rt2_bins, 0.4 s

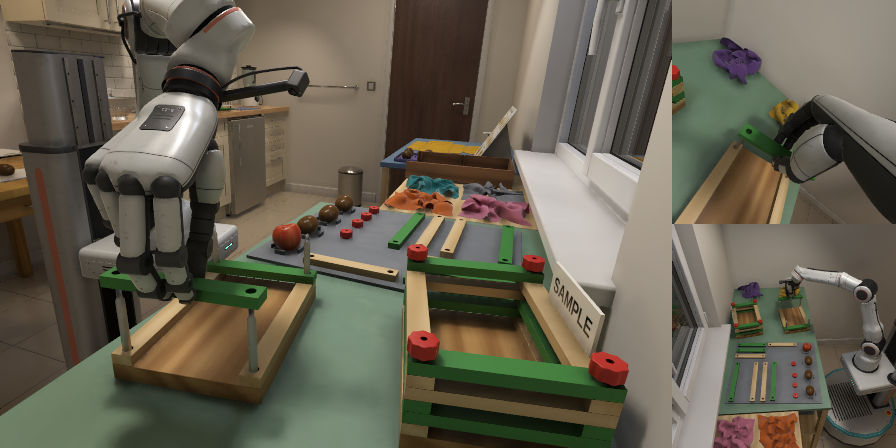R 455 -542 142, 0 -1 -100, 0 -100 1, 20, tips 21 45 176, 33 86 178, 9 86 178, -14 61 79, -31 59 72. Base. Camera 689 -908 347, -18 93 -32, 98 20 4

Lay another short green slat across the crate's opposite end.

0 128 128 113 128 128 128 246 128 128 128 128 128 128 128 128 128 128 128 128 128 128 128 128 128 128
